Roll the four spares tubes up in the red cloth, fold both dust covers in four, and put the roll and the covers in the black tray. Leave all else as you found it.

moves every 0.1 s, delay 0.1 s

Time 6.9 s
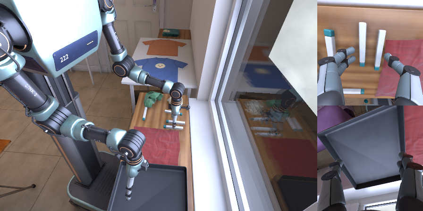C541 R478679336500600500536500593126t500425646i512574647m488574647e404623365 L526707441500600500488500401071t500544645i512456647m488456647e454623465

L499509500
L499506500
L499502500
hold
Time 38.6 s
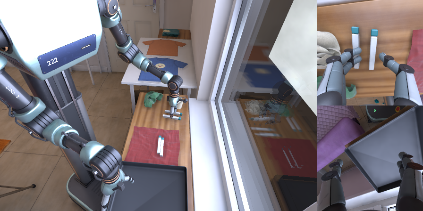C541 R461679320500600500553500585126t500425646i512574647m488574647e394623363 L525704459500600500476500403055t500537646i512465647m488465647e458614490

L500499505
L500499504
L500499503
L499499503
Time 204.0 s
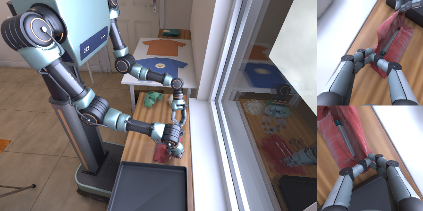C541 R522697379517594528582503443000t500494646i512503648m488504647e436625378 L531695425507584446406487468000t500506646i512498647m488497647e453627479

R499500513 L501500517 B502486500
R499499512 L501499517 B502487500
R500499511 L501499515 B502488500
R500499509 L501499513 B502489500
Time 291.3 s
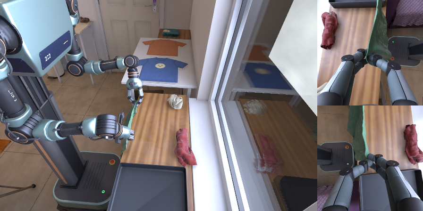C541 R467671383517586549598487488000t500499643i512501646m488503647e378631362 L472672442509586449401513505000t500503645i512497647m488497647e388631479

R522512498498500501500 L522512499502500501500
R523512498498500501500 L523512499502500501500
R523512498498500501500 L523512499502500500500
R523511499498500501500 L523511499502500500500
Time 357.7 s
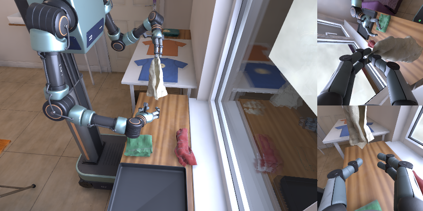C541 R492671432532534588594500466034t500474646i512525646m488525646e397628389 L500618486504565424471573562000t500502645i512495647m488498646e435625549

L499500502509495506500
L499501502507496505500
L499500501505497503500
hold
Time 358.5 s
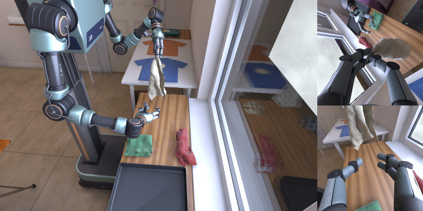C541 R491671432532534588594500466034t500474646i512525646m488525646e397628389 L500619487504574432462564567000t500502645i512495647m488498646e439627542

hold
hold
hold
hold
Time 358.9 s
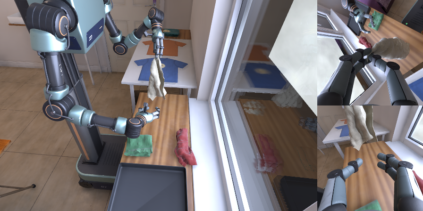C541 R492672432532534588594500466034t500474646i512525646m488525646e397628389 L500619487504574432462564567000t500502645i512495647m488498646e439627542

hold
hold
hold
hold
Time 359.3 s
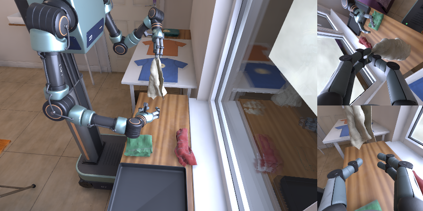C541 R492672432532534588594500466034t500474646i512525646m488525646e397628389 L500619487504573432462564567000t500502645i512495647m488498646e439627542

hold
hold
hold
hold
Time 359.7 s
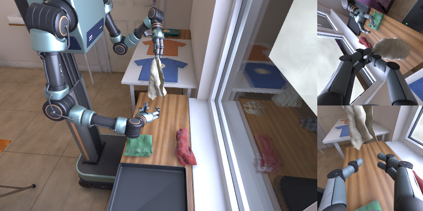C541 R492671432532534588594500466034t500474646i512525646m488525646e397628389 L500619487504573432462564567000t500502645i512495647m488498646e439627542

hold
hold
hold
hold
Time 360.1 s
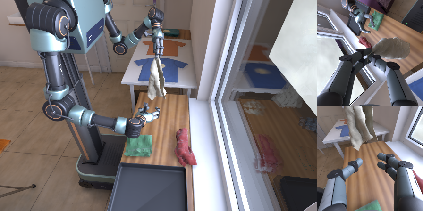C541 R492671432532534588594500466034t500474646i512525646m488525646e397628389 L500619487504574432462564567000t500502645i512495647m488498646e439627542

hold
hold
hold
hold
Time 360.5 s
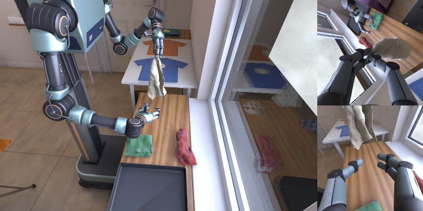C541 R492671432532534588594500466034t500474646i512525646m488525646e397628389 L500619487504574432462564567000t500502645i512495647m488498646e439627542

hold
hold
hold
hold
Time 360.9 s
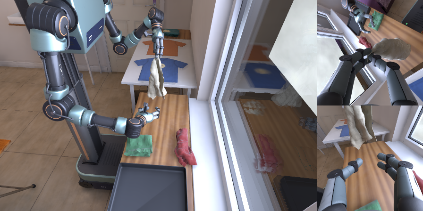C541 R492671432532534588594500466034t500474646i512525646m488525646e397628389 L500619487504574432462564567000t500502645i512495647m488498646e439627542

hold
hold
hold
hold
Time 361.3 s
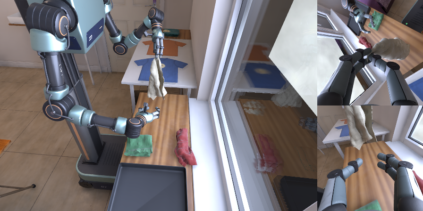C541 R492671432532534588594500466034t500474646i512525646m488525646e397628389 L500619487504574432462564567000t500502645i512495647m488498646e439627542

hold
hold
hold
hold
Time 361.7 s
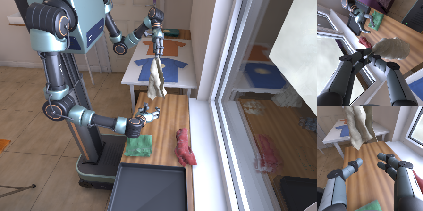C541 R492671432532534588594500466034t500474646i512525646m488525646e397628389 L500619487504573432462564567000t500502645i512495647m488498646e439627542

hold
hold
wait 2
R504501504502498500500t500501499
R509502508504495499500t500507498i500496499m500496499
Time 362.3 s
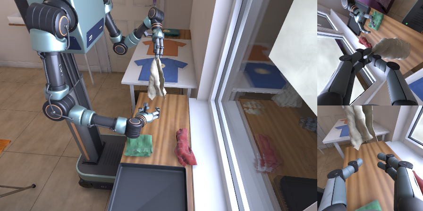C541 R492672432532534588594500466034t500474646i512525646m488525646e399628390 L500619487504573432462564567000t500502645i512495647m488498646e439627542

R514503512506492499500t500504500i500497500m500497500
R517505515508490499500t500504499i500496499m500497499
R520506517509489498500t500511497i500491498m500491498
R520505517509489498500t500501500i500499500m500499500
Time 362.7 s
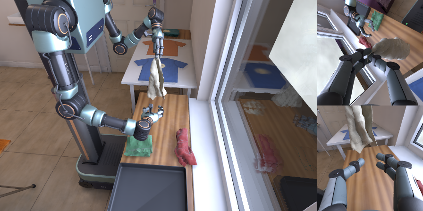C541 R498674437521524595598501478025t500479644i512521646m488522646e417629395 L500619487504574432462564567000t500502645i512495647m488498646e439627542

R517504515508490499500t500506498i500495499m500495499
R515504514507491499500t500494503i500504502m500503502
R514505512505492499500t500495502i500503501
R512504510504493499500
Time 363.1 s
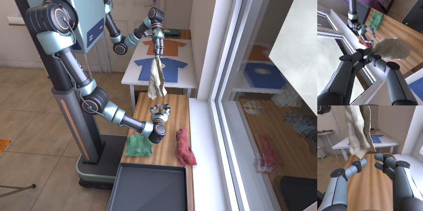C541 R506675444507511599600501493020t500482644i512519646m488519646e440623398 L500619487504574432462564567000t500502645i512495647m488498646e439627542

R506501507503495500500
R501499504
R498499501500499500500
hold
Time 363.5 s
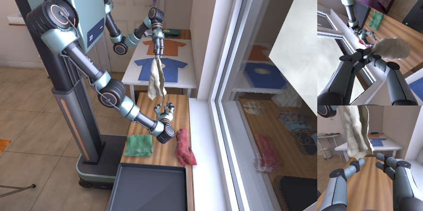C541 R509676447501507600600500499025t500478645i512521646m488521647e451617398 L500619487504573432462564567000t500502645i512495647m488498646e438627542

hold
hold
hold
hold
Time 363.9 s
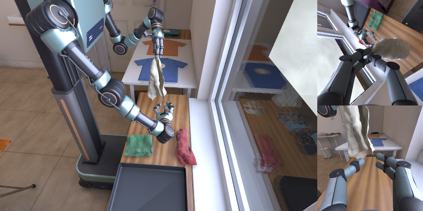C541 R509676446501507600600500499025t500478646i512521646m488521647e452617398 L500619487504574432462564567000t500502645i512495647m488498646e439627542

hold
hold
hold
R499499500
hold
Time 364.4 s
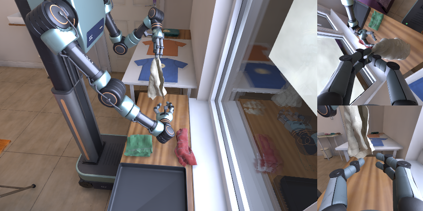C541 R509676446501507600600500499025t500478646i512521646m488521647e452617398 L500619487504573432462564567000t500502645i512495647m488498646e439627542

hold
R497498501
R496498501501500500500 L498499501501502498500
R494499502502500500500 L498499501501503497500
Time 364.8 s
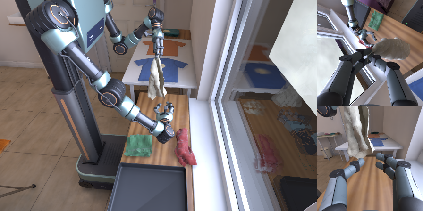C541 R508676447501507600600500499025t500478646i512521646m488521647e451617398 L500619487504574433464564568000t500502645i512495647m488498646e439627542

R495498502 L499499501500504496500
R494499502502499500500 L500500501500504496500
R493499502 L499500502501504496500
R493498503502500500500 L499499502501504496500
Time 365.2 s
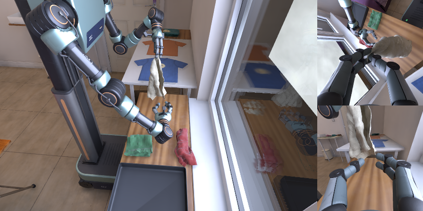C541 R506676448500504600600500500025t500478646i512521646m488521647e451617399 L500619488504574433473566570000t500502645i512495647m488498646e438626543

R492499503502500500500 L498499501500505496500
R493499502502500500500 L498499501500505496500
R494499502502499500500 L499499502500504496500
R495499502 L500499501500503497500
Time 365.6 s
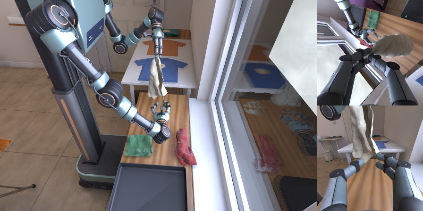C541 R504676449500501600600500500025t500478646i512521646m488521647e450618399 L500619488504574432480567572000t500502645i512495647m488498646e438626545

R496498501501500500500 L500499501500503497500
L499499500
hold
hold
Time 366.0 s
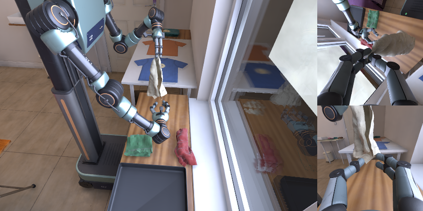C541 R503676449500500600600500500025t500478646i512521646m488521647e449619400 L500619488504573432484567572000t500502645i512495647m488498646e438626545

hold
hold
hold
hold
R498498500
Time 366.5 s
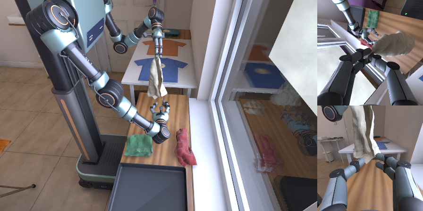C541 R503676449500500600600500500025t500478646i512521646m488521647e449619400 L500619488504573432484567572000t500502645i512495647m488498646e438626545

hold
hold
R498499500
hold
hold
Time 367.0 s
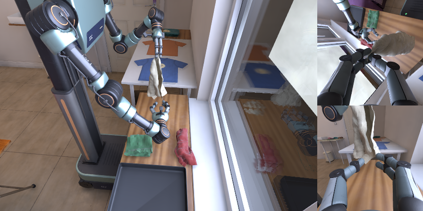C541 R503676449500500600600500500025t500478646i512521646m488521647e448619400 L500619488504573432484567572000t500502645i512495647m488498646e438626545

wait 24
R499499500t500501500m500499500
R501499503499499499500t500502499i500499500m500498499
R504500506497499499500t500506498i500496499m500495498
R506500511495499500500t500502500i500499500m500498500
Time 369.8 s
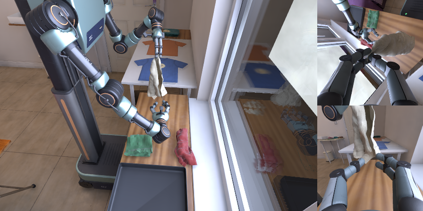C541 R504677451499503600600500501020t500482644i512519646m488518646e449618400 L500619488504573432484567572000t500502645i512495647m488498646e438626545

R507501514494500500500t500505499i500497499m500496499
R507501514494500499500t500498501i500501501m500502501
R506500513495499500500i500500501
R504500513497499500500
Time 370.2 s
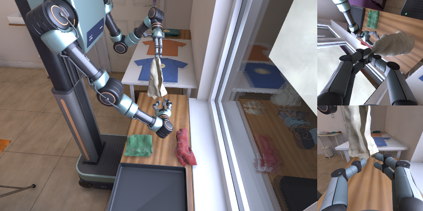C541 R507677456498510599600500502020t500482645i512519647m488518646e449619404 L500619488504573432484567572000t500502645i512495647m488498646e438626545

R502500512498500500500
R501499511
R499499511
R499498510
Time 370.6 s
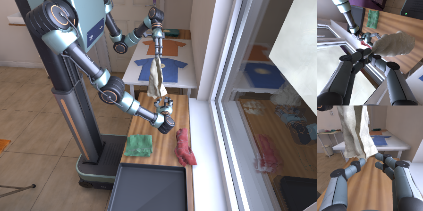C541 R509678461498512599600500502022t500480645i512519647m488519646e449619406 L500619488504573432484567572000t500502645i512495647m488498646e438626545

R499498510
R498499510
R498499509
R498499506
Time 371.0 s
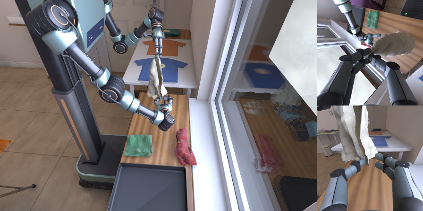C541 R509678465498512599600500502022t500480645i512519647m488519646e449619409 L500619488504573432484567572000t500502645i512495647m488498646e438626545

R497499504
hold
hold
hold
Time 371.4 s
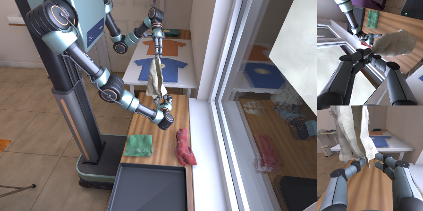C541 R508678467498512599600500502022t500480645i512519647m488519646e448620409 L500619488504573432484567572000t500502645i512495647m488498646e438626545

hold
hold
hold
hold
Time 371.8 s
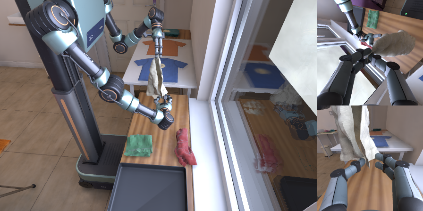C541 R508678467498512599600500502022t500480645i512519647m488519646e448620409 L500619488504573432484567572000t500502645i512495647m488498646e438626545

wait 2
R499497500t500504500i500494500m500495500
R499496500
R497495501t500504500i500494500m500495500
R496495500t500504500i500494499m500495500
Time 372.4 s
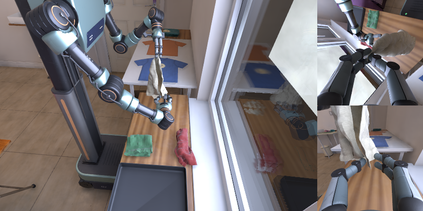C541 R508677467498512599600500502014t500484645i512515647m488515647e446621410 L500619488504573432484567572000t500502645i512495647m488498646e438626545

R495497500t500504500i500494499m500495500
R495499499t500504500i500494500m500495500
R495499499t500504500m500495500
R496499499t500504500i500496500m500495500
